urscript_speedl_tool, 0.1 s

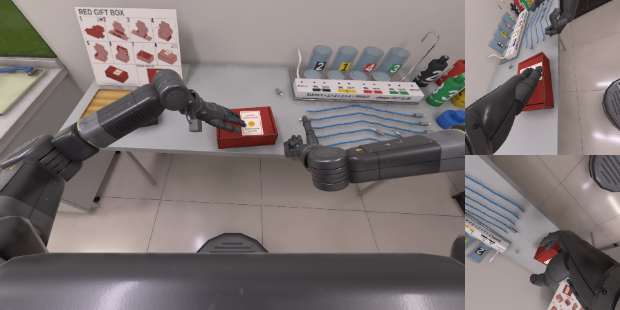R 207 444 364, 0 4 100, 0 100 -4, 68, tips 15 6 125, 24 88 126, 6 88 125, -10 40 66, -22 39 59. L -54 487 375, -8 100 -4, -89 -9 -44, 28, tips 55 -104 74, 27 -143 96, 4 -150 106, -17 -145 97, -40 -124 85. Base. Head 0 58. Camera 1455, 0 85 53, 100 0 0

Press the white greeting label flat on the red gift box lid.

speedl(in_tool([0.007, 0.002, 0.001, 0.00, 0.00, 0.00]), a=5) # right
rq_move(69) # right
set_thumb([0.000, 0.000, 0.000]) # right
set_index([0.000, 0.000, 0.000]) # right
set_middle([0.000, 0.000, 0.000]) # right
set_ring([0.000, 0.000, 0.000]) # right
set_little([0.000, 0.000, 0.000]) # right
speedl(in_tool([0.001, -0.057, 0.088, 0.00, 0.00, 0.00]), a=5) # left
rq_move(184) # left
set_thumb([0.000, 0.000, 0.000]) # left
set_index([0.000, 0.000, 0.000]) # left
set_middle([0.000, 0.043, 0.043]) # left
set_ring([0.000, 0.000, 0.000]) # left
set_little([0.000, 0.000, 0.000]) # left
set_base([0.000, 0.000, 0.00])
set_head([0.00, 0.00])
